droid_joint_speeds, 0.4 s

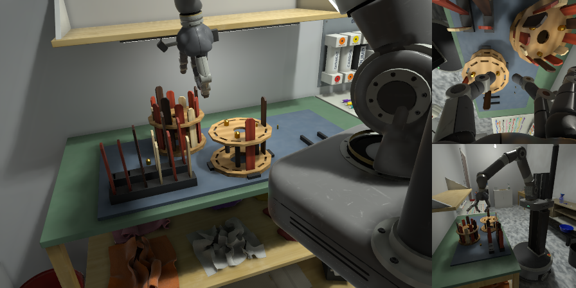R joints -15 26 -16 98 -16 60 2, 632 -10 259, 8 -13 -99, 95 -29 11, 34, tips 0 -30 176, 30 125 157, 0 27 178, -30 119 162. Torso joints 783. Base. Camera -137 426 521, 76 -46 -46, -55 -84 -6

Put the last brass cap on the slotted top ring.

[-0.15, 0.18, 0.23, -0.31, -0.14, 0.01, -0.34, 0.78, 0.000, 0.000, 0.000, 0.000, 0.000, 0.000, 0.000, 0.000, 0.000, 0.000, -0.005, 0.005, 0.000, 0.000, 0.000, 0.000]
